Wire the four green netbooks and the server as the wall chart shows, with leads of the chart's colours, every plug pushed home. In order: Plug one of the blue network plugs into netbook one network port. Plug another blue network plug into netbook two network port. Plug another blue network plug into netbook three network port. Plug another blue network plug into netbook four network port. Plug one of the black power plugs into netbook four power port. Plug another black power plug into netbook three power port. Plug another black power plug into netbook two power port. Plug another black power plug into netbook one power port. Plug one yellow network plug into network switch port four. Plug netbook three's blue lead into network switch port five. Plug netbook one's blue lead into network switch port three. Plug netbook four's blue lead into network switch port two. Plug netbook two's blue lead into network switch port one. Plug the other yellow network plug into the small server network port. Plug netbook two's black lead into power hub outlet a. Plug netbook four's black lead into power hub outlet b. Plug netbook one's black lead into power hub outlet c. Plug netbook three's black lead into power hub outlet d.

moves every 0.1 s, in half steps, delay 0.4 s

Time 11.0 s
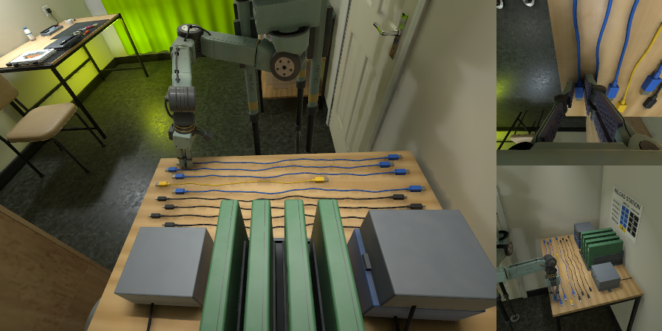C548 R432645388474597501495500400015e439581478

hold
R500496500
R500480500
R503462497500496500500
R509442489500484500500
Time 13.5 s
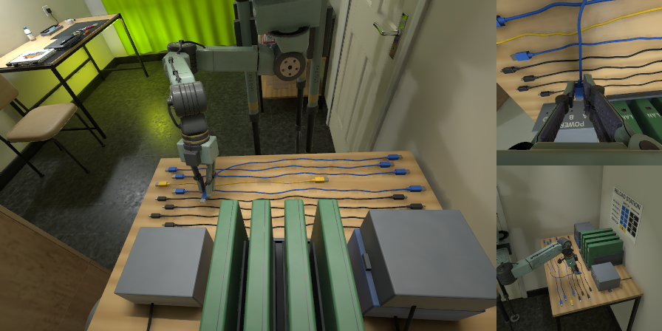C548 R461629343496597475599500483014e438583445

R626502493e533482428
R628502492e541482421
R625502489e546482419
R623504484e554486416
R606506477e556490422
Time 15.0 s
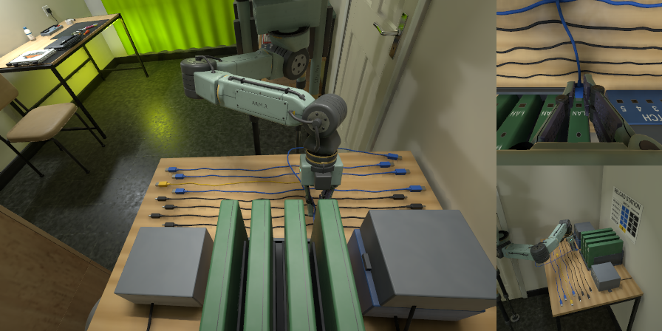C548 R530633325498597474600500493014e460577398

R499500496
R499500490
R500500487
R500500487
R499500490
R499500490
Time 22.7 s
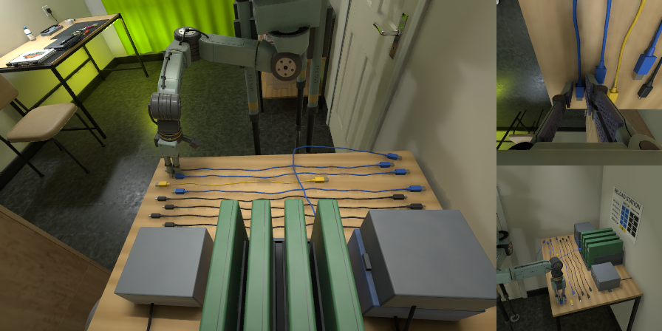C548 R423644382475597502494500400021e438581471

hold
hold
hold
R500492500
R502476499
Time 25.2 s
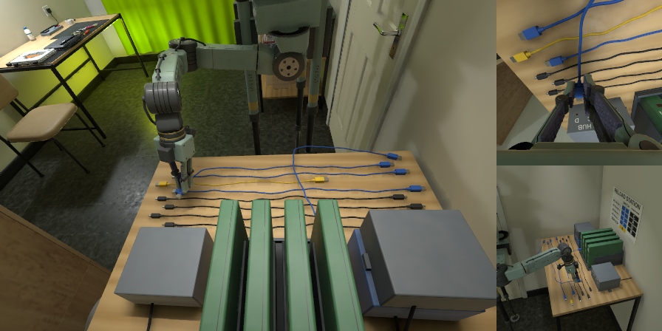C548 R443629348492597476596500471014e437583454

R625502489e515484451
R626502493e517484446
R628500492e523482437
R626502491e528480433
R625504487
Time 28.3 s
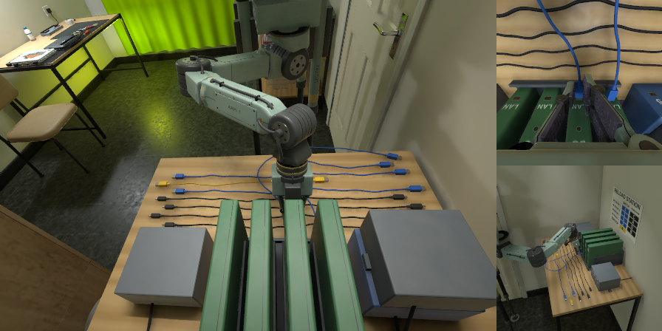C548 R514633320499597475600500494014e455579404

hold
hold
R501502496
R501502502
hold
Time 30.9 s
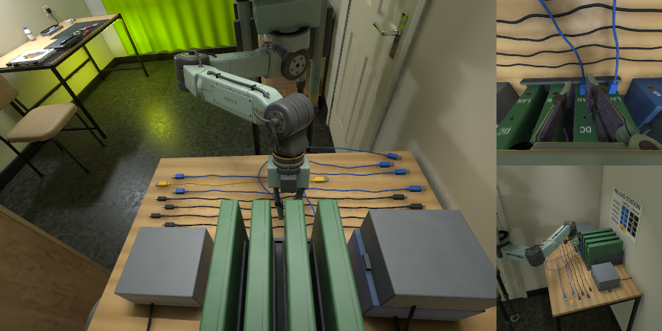C548 R510627324497597474599500487021e454576406

R398500560502554499500e476488578
R398500560502554499500e482484578
R398500560503554501500e486486572
R399502557503554501500e489492567
R399500557501554502500e493492566
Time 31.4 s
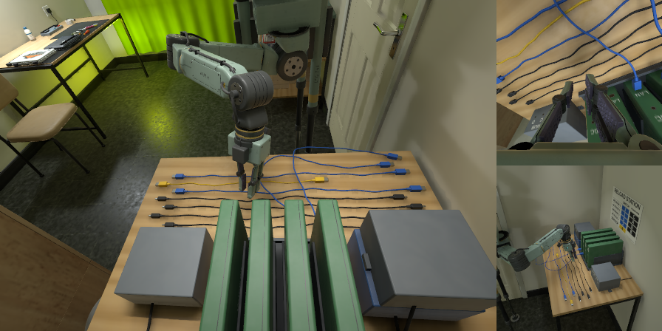C548 R485623341486597478583499445021e445571428

R399500557501554502500e495494561
R399500557500554500500e498494558
R403500556500552500500e500494555
R410500554501548502500e500496544
R421500548501544502500e501496535
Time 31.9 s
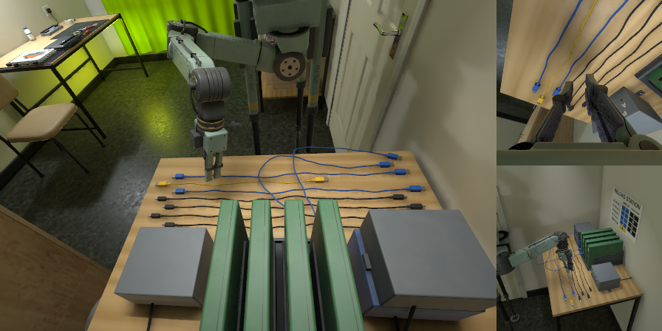C548 R459623357478597487547500412021e441568447

R442500534500532500500e501500523
R459500522500520500500e503498514
R475500513501512502500
R486500509501508502500
R493500504
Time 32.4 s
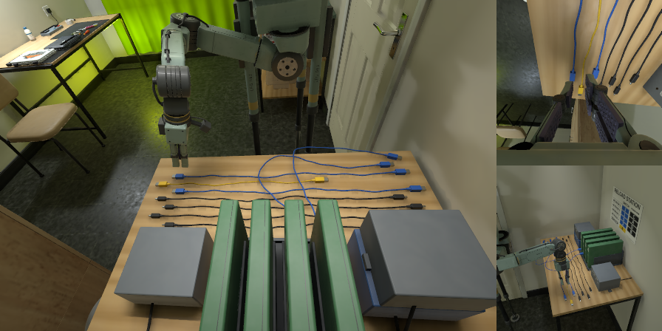C548 R436623371474597498506499400021e441567461

hold
hold
hold
R500516500502502499500
R500534500
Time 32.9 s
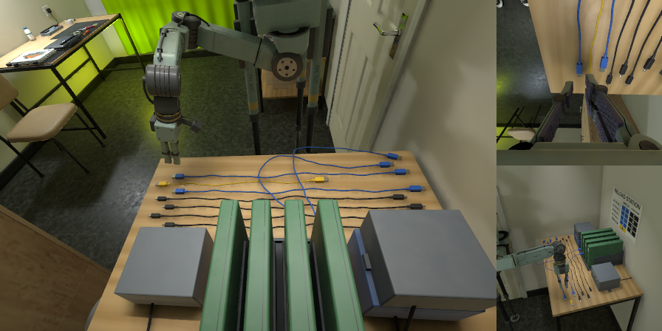C548 R431623373474597500497500400021e441567463

R500554500500502500500
R500566500500502500500
R500566500500502500500e491526499
R500560500500502500500e493522498
R500544500e495518497
R500528500
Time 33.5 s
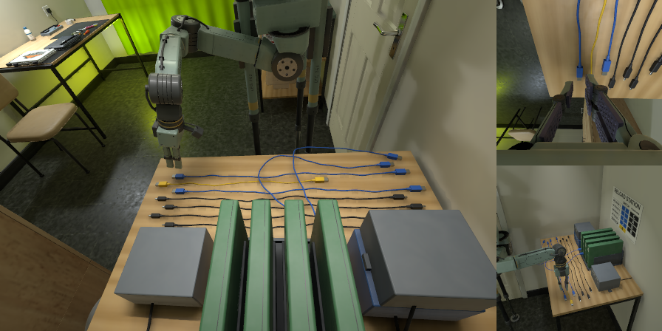C548 R431630373474597501496500400021e440570463

R500516500
R500510500
hold
hold
hold
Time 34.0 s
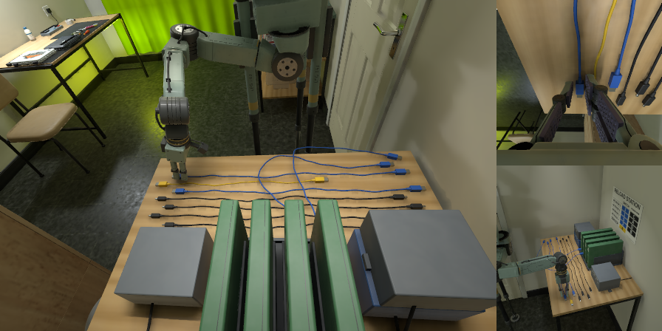C548 R430643373474597502494501400021e438576462

R500500500500500500479
hold
hold
hold
hold
hold
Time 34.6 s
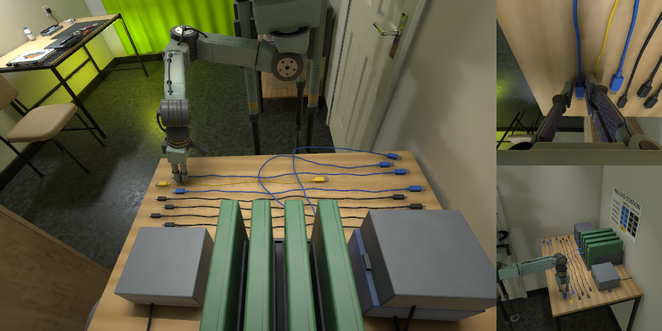C548 R430644373474597502494500400019e438577462

hold
hold
R500492500
R502476499
R505454496500492500500
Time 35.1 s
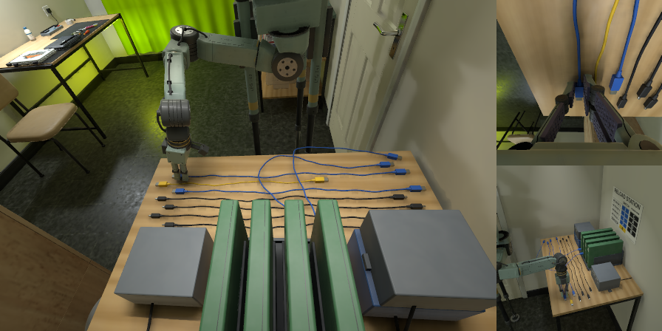C548 R430644373474597502494500400014e438577462

R507436489500478500500e508470506
R511440482500464500500e507476502
R511464477500452500500e503492501
R510484473500446500500e499506503
R510490473500446500500e497512503
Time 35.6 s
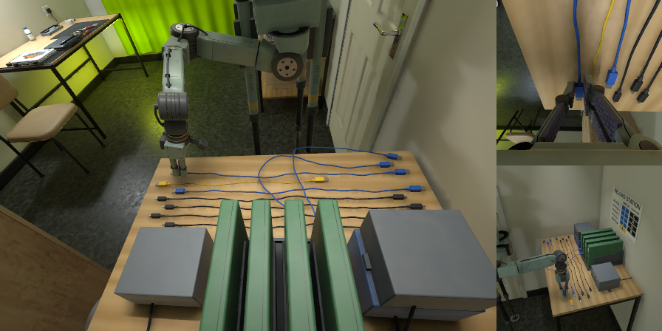C548 R431638373474597501498500400014e439575462

R512490473500446500500e496514499
R515492470500446500500e495514497
R518494465497444499500e495516491
R523496461497446499500e496516487
R530498456500446500500
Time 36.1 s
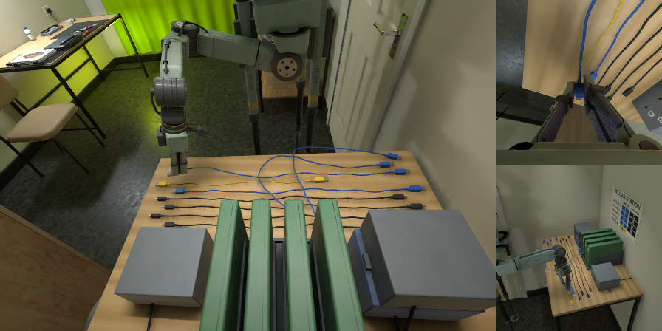C548 R434630367476597490541501409014e439573463

R536498450500446500500
R541500446500446500500
R539500447498446501500e499514458
R549500445498446501500e501510453
R564500445500446500500e503512446
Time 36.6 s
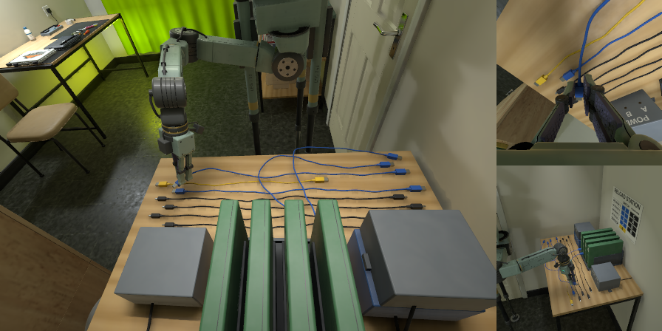C548 R440629356485597480580500440014e438577459

R587502452500456500500e506506443
R609502465500472500500e509498446
R625500477498486501500e512488449
R630502485e516486446
R626504487e520484440
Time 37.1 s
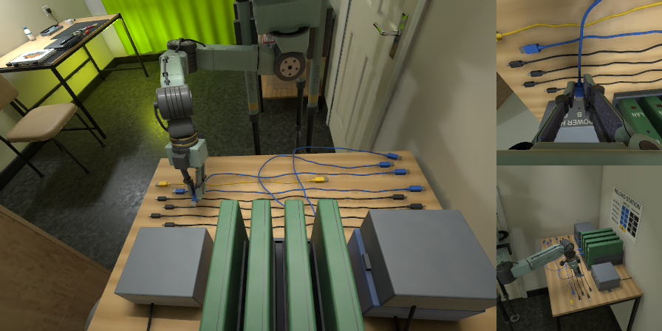C548 R454629342496597475599500484014e438581447

R623506482e527484430
R603508474
R570514464
R533514459
R510512467
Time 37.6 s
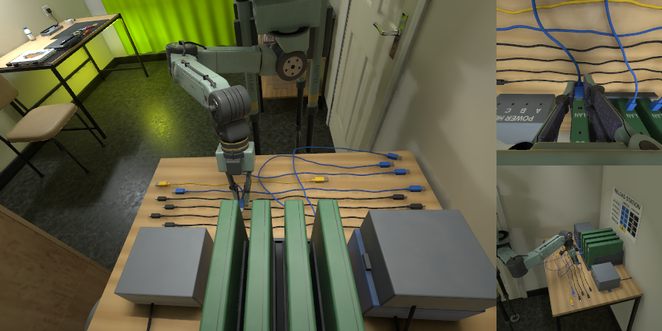C548 R486630336498596474600501493014e441578432

R499508479
R498506488
R500504494
hold
hold
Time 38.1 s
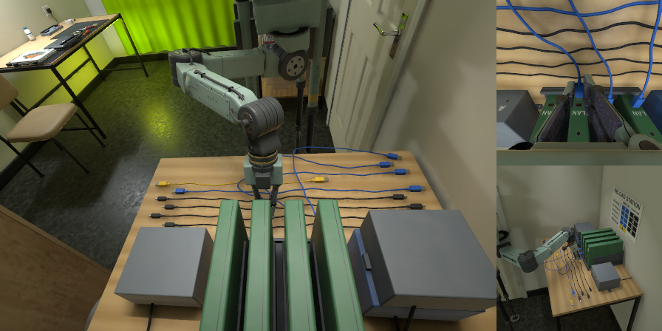C548 R499633328498597474600500493014e447578417

R497498499
hold
hold
hold
R501500497
R500500494
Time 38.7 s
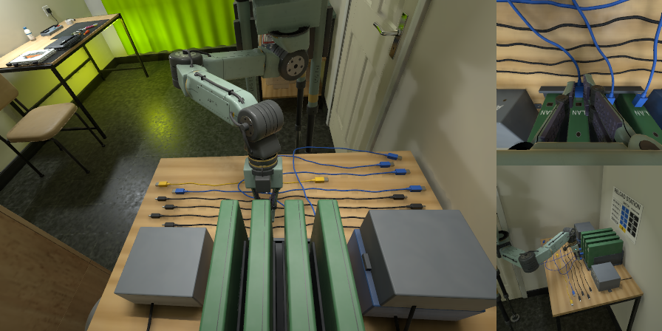C548 R499633326498597474600500493014e448579416

R501500489
R500500487
R501500489
R501500489
R498498488e504496494
R498500488e504496494
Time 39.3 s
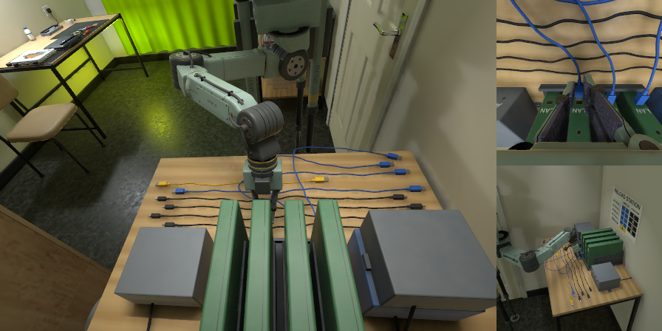C548 R498633325498597474600500493014e448579415

R499500490e504496494
R501500489
R500502487
R499502485
R499502485
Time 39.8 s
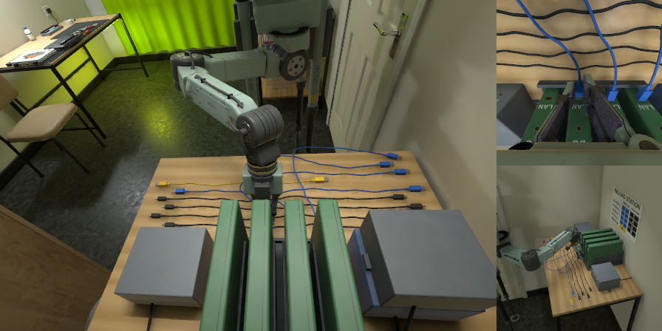C548 R498633322498597474600500493014e449579413

R499502484
R498502482
hold
R498502488496500499500
R499500492
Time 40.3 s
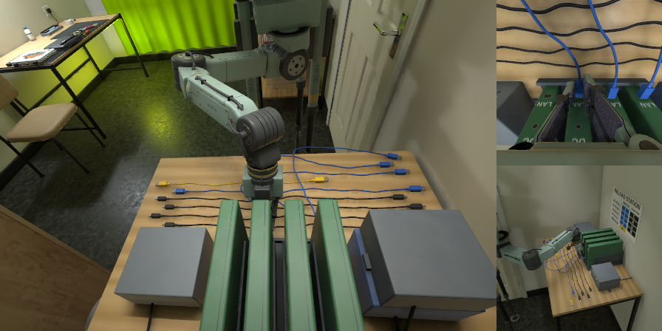C548 R498633320498597475600500494014e450579411

hold
R500500494
R500500500
R501500504
hold
hold
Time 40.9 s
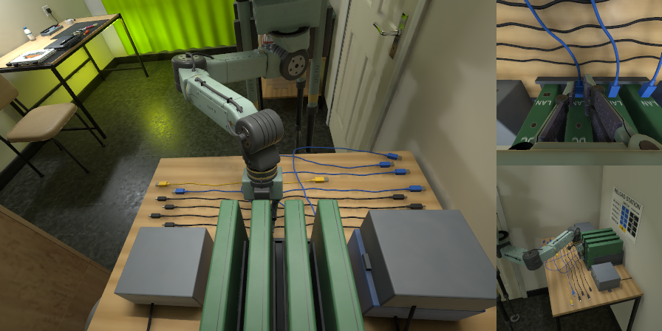C548 R498633319499597475600500494014e451579410

R500500500500500500500
hold
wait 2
R500500500500500500510
R500500500500500500507
hold
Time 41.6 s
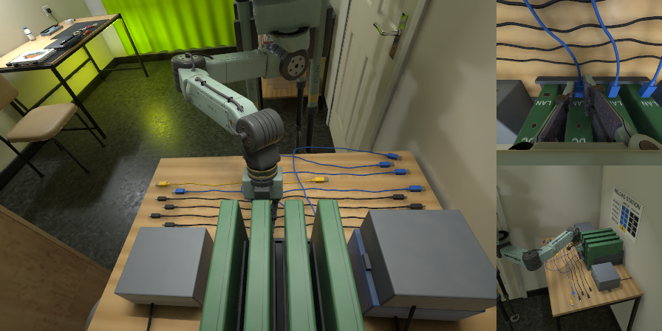C548 R498633319498596474600500494014e450580411

hold
R501496502
R500482506502500499500
R493468517502504499500
R474458541500518500500
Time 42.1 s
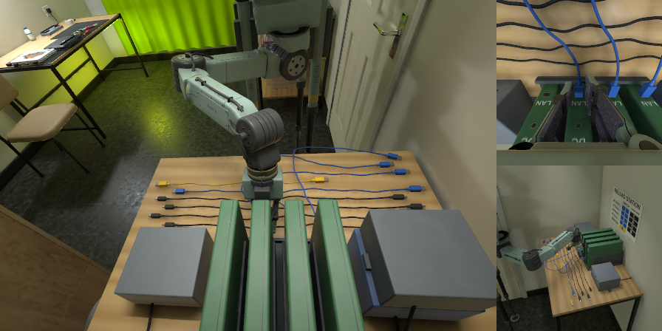C548 R498633319498596474600500494021e450580411

R453458562500534500500e478466560
R437470564500544500500e478466567
R427484559502552499500e479474564
R423496547502554499500e484482554
R421498541502554499500e489484548
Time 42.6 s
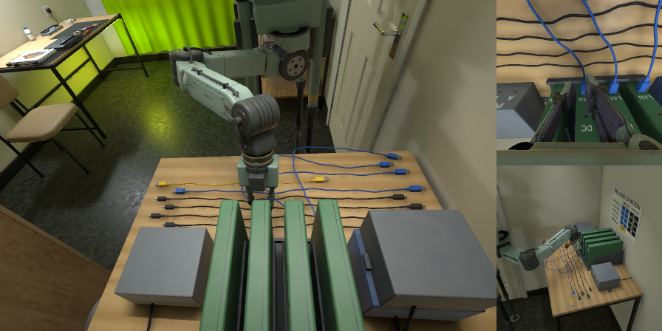C548 R495627325496597474599500485021e449577415

R422500537500554500500e491486543
R423500535500552500500e494488538
R421500535503554501500e495486535
R423500535503552501500e496490531
R425500534501552502500e497490528
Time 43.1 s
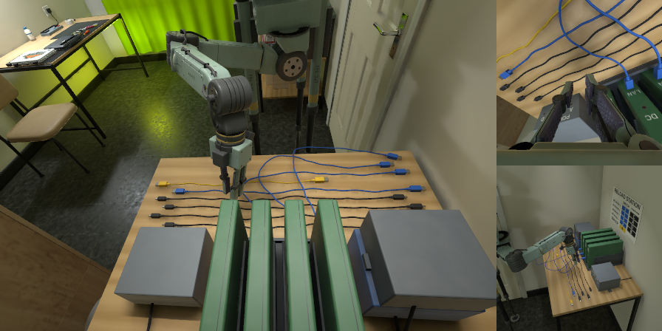C548 R476623339486597479582499442021e444570431

R421500535500554500500e498490530
R421500535500554500500
R425500534500552500500
R431500532501548502500
R440500529501542502500
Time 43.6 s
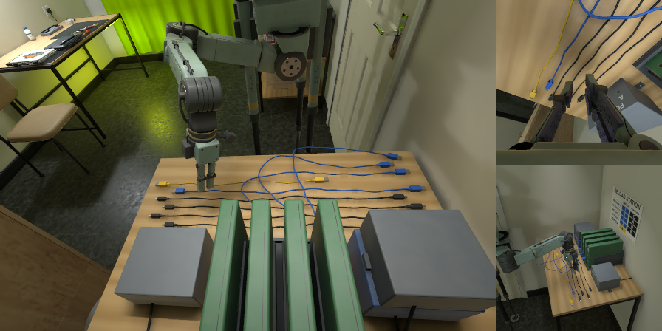C548 R455623348477597488545500411021e442568440

R456500521500530500500e501492510
R471500514500520500500
R484500508500512500500
R489500506500508500500
hold
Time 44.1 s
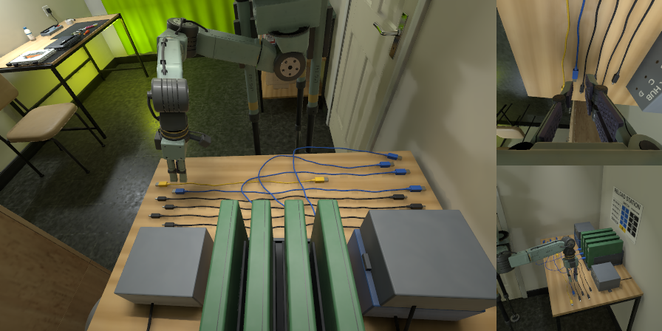C548 R438623356474597499504500400021e442567446

hold
hold
R500516500501500502500
R500536500501502502500
R500556500
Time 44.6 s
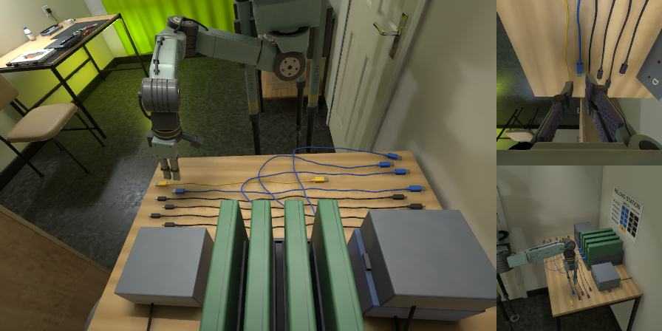C548 R434623358475597501496500400021e442566448

R501566502500504500500e492524496
R499566503
R501558502
R500544500
R500530500
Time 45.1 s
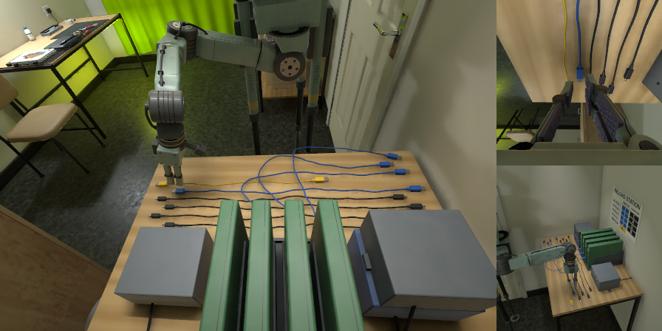C548 R434632358474597502495500400021e441569447

R500518500
R500510500
R500504500
hold
hold
